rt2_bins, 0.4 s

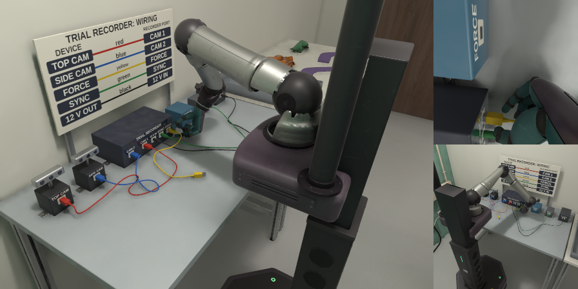R 567 -175 845, 53 78 -33, -20 -27 -94, 12, tips 14 27 124, 15 67 126, 6 43 72, -10 41 65, -22 40 59. Base. Camera -139 718 1502, 42 -73 -54, -85 -52 3

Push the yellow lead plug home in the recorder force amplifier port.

0 122 130 128 71 122 140 221 128 128 128 128 128 128 128 129 129 128 127 129 129 127 128 128 128 128
